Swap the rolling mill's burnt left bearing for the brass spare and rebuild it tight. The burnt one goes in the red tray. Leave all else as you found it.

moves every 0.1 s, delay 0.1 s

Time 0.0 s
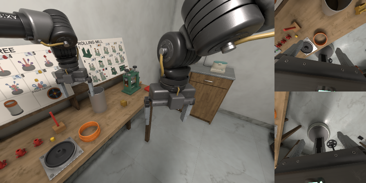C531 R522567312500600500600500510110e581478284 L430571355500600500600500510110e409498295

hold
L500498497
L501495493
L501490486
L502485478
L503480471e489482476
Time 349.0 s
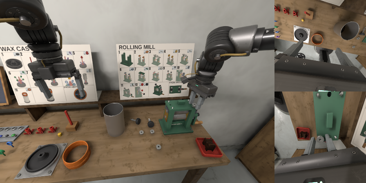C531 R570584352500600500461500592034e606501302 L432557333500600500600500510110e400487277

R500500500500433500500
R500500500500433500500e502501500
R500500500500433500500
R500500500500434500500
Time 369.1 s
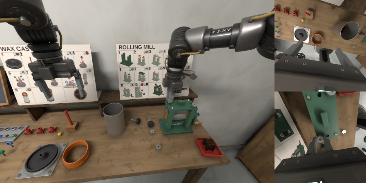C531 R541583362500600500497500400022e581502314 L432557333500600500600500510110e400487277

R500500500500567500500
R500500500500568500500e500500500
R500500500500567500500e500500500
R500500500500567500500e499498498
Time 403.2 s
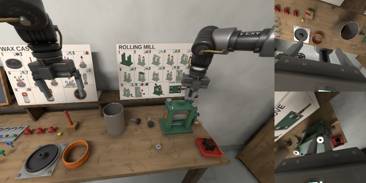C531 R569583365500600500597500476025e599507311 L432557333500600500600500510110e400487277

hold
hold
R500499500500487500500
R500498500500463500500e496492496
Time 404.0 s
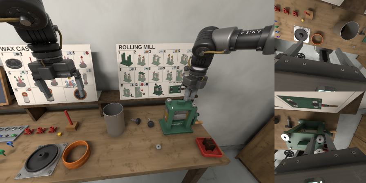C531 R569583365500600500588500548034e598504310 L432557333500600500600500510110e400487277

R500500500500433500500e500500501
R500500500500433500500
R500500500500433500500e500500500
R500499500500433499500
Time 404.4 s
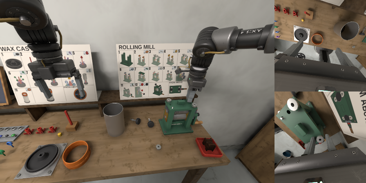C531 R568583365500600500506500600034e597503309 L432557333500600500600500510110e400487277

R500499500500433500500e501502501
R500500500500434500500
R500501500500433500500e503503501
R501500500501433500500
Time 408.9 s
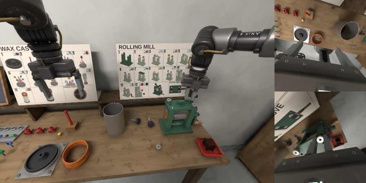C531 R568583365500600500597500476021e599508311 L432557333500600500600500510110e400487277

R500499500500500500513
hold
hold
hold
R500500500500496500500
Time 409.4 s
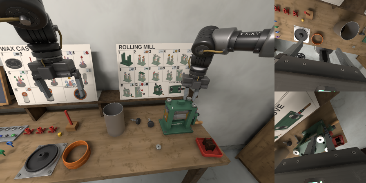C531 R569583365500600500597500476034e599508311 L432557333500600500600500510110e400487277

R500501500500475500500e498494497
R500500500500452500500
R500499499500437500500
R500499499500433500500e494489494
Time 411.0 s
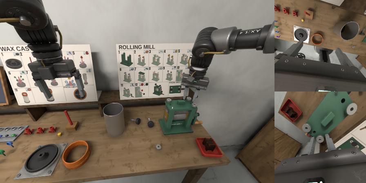C531 R568584365500600500407500538034e597503309 L432557333500600500600500510110e400487277

R500500500500433500500
R500500500500434500500e500501501
R500500500500434500500
R500500500500433500500e502503502
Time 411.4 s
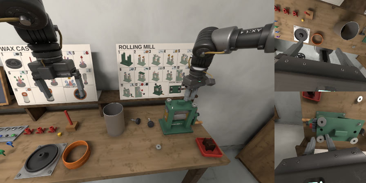C531 R569583365500600500412500452034e597503309 L432557333500600500600500510110e400487277

R501500500500433500500
R500500500500436500478e502502501
R500500500500458500500
R499500500500482500500
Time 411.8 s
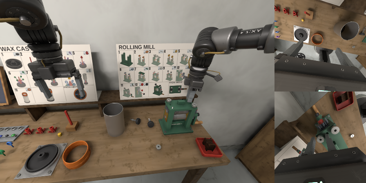C531 R569583365500600500483500402031e597503309 L432557333500600500600500510110e400487277

R500500500
R500500500500504500500
R500500500500525500500
R500500500500548500500
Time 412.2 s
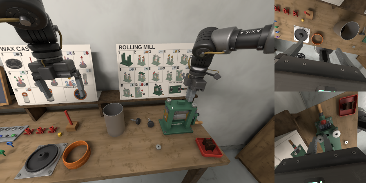C531 R569583365500600500497500400022e597503309 L432557333500600500600500510110e400487277

R500500500500563500500
R500500500500566500500e503505502
R500500500500567500500
R500500500500567500500e499499499
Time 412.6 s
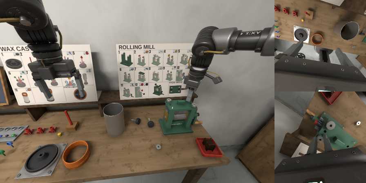C531 R569583365500600500423500436021e599506311 L432557333500600500600500510110e400487277

R500500500500568500500
R500500500500567500500e498497499
R500500500500567500500
R500500500500567500500e499497499
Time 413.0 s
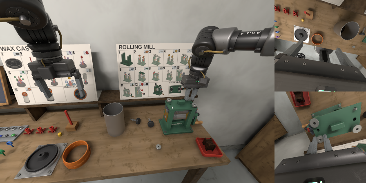C531 R569583365500600500400500509021e599506311 L432557333500600500600500510110e401487277

R500500500500567500500
R500500500500567500500e498497499
R500500500500567500500
R500500500500567500500e498498499
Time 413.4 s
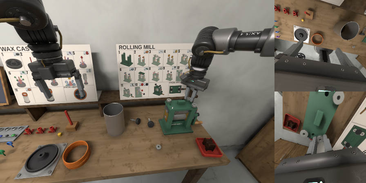C531 R568584365500600500455500589021e599507311 L432557333500600500600500510110e400487277

R500500500500567500500
R500500500500566500500e498497499
R500500500500566500500
R500500500500566500500e499497499
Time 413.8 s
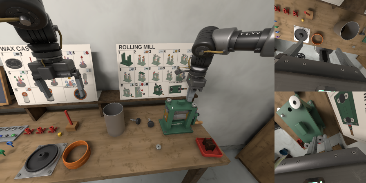C531 R568583365500600500532500595021e599507311 L432557333500600500600500510110e400487277

R500500500500567500500e500500500
R500500500500568500500e499498498
R500500500500567500500e501502500
R500500500500563500500
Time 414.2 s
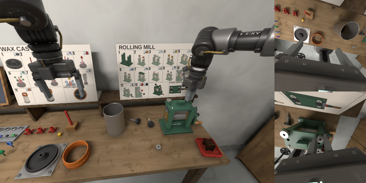C531 R569584365500600500594500535021e599506311 L432557333500600500600500510110e400487277

R500500500500542500500
R500500500500519500500
hold
hold
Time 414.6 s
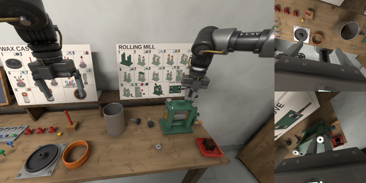C531 R568584365500600500597500476021e599508312 L432557333500600500600500510110e400487277

R500500500500500500513
hold
hold
hold
R500500500500496500500
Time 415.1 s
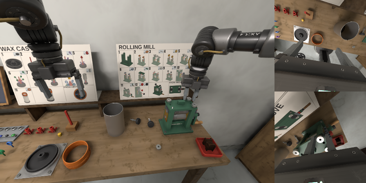C531 R569584365500600500597500476034e600508312 L432557333500600500600500510110e400487277

R500500500500475500500e498494497
R500500500500451500500
R500499500500437500500
R500499500500434500500e494490494
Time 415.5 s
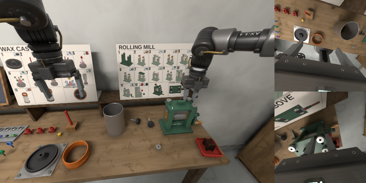C531 R569584365500600500600500506034e599507311 L432557333500600500600500510110e400487277

R500500499500433500500
R500500499500433500500e497494496
R500500499500433500500e500499499
R500499500500434500500
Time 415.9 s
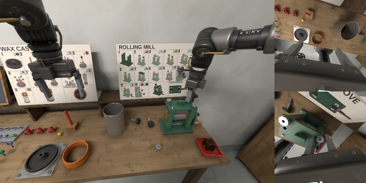C531 R569584365500600500557500582034e597503309 L432557333500600500600500510110e400487277

R500500501500433500500e501502501
R500499500500434500500
R500500500500433500500e502502500
R500500500500434500500
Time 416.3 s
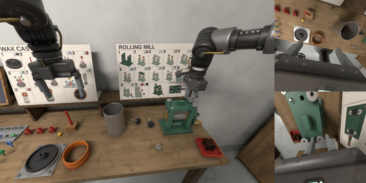C531 R569584365500600500472500596034e597503309 L432557333500600500600500510110e400487277

R500500500500434500500e501501500
R500499500501433500500
R500500500501433500500e502501500
R501500500500433500500
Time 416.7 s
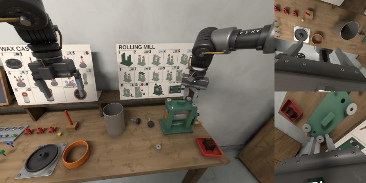C531 R568584365500600500408500538034e597503309 L432557333500600500600500510110e400487277

R500500500500434500500e501502501
R500499500500433500500e501502501
R500500500500433500500
R500500500500432500500e500500500
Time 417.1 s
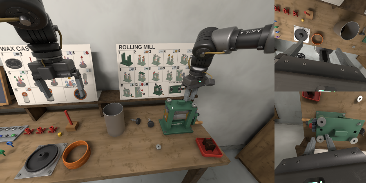C531 R569583365500600500418500442034e597503309 L432557333500600500600500510110e401487277

R500500499500433500500
R499500499500433500500e502502501
R500500500500433500500
R500500500500432500500e501502501
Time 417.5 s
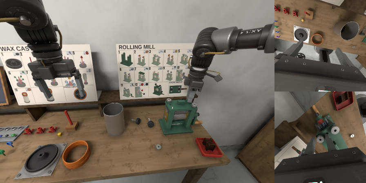C531 R568584365500600500495500400034e597503309 L432557333500600500600500510110e400487277

R501499500500434500500
R500500500500437500478
R500499500500458500500
R500500499500481500500
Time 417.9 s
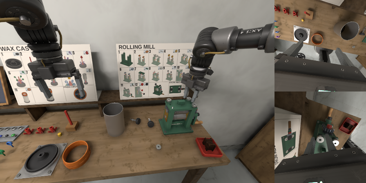C531 R569583365500600500566500425034e596502308 L432557333500600500600500510110e400487277

hold
hold
hold
hold
R500500500500525500500
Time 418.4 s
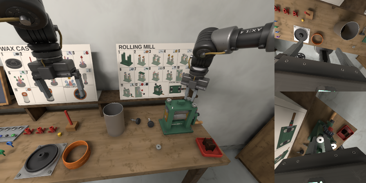C531 R569584365500600500578500437022e596501308 L432557333500600500600500510110e400487277

R499500500500550500500
R499500500500566500500
R499500500500567500500
R499500500500568500500
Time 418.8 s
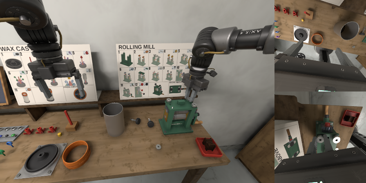C531 R569584365500600500514500401022e598505310 L432557333500600500600500510110e400487277

R499500500500567500500e503505503
R499500500500567500500e501502501
R499500500500567500500e500499500
R499500501500567500500e501501500
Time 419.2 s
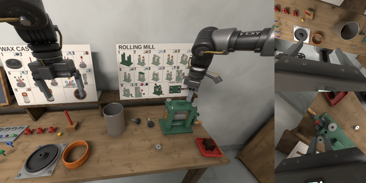C531 R569584365500600500431500428022e599507311 L432557333500600500600500510110e400487277

R500500501500567500500e500499499
R500500501500567500500e500500499
R500500501500567500500e500499499
R500500501500567500500e501501500
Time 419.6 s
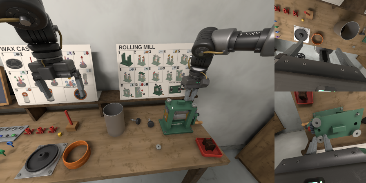C531 R569584365500600500400500498022e599506311 L432557333500600500600500510110e400487277

R500500501500567500500e500500500
R500500501500567500500e501501500
R500500501500567500500e500499499
R501500501500566500500e501500499
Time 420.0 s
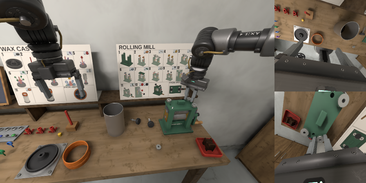C531 R568584365500600500437500577022e599507311 L432557333500600500600500510110e400487277

R501500501500566500500e500500499
R501500501500567500500e501501500
R501500500500567500500e500499500
R501500500500568500500e501500500
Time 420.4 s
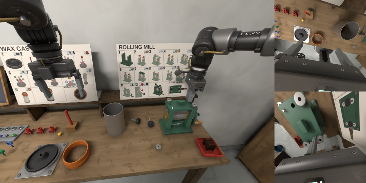C531 R568584365500600500520500598022e599507311 L432557333500600500600500510110e401487277

R501500500500568500500e500499500
R501500500500567500500e500501500
R501500500500567500500e499500500
R500500500500567500500e500501500
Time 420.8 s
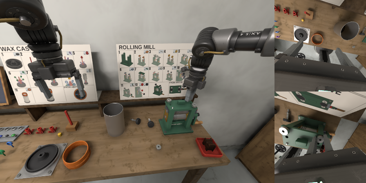C531 R569584365500600500589500545022e599506311 L432557333500600500600500510110e400487277

R500500500500563500500
R500500499500542500500
hold
hold
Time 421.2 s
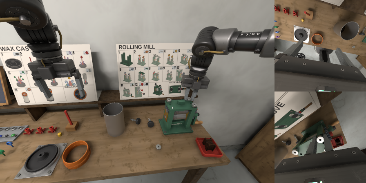C531 R569584365500600500597500477022e600508311 L432557333500600500600500510110e400487277

R500500499500500500500
hold
R500500499500500500512
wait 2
R500499500
